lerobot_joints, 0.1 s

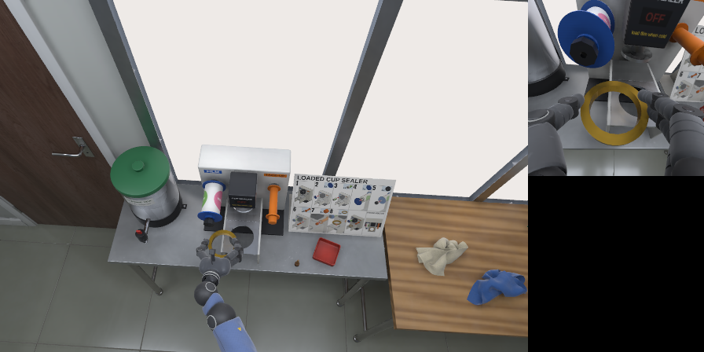R joints 4 59 -30 117 -1 -48 153, 762 -434 190, 83 -7 -55, -4 -100 6, 97, tips 0 -65 177, 15 46 178, -15 64 178. Torso joints 923. Base. Camera 289 -586 1550, 50 1 -86, 5 -100 3
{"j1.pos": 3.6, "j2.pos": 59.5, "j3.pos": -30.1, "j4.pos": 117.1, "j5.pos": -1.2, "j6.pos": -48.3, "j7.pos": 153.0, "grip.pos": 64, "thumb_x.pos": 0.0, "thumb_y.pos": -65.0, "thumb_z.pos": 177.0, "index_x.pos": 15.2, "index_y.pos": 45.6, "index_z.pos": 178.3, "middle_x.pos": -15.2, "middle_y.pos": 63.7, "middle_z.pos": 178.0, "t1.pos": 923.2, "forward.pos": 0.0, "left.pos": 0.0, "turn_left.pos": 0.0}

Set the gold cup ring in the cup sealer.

{"j1.pos": 5.9, "j2.pos": 60.5, "j3.pos": -28.9, "j4.pos": 112.5, "j5.pos": -6.9, "j6.pos": -45.2, "j7.pos": 156.1, "grip.pos": 54, "thumb_x.pos": 0.0, "thumb_y.pos": -52.9, "thumb_z.pos": 177.6, "index_x.pos": 15.2, "index_y.pos": 45.7, "index_z.pos": 178.3, "middle_x.pos": -15.2, "middle_y.pos": 43.8, "middle_z.pos": 177.9, "t1.pos": 923.6, "forward.pos": 0.0, "left.pos": -0.1, "turn_left.pos": 0.0}
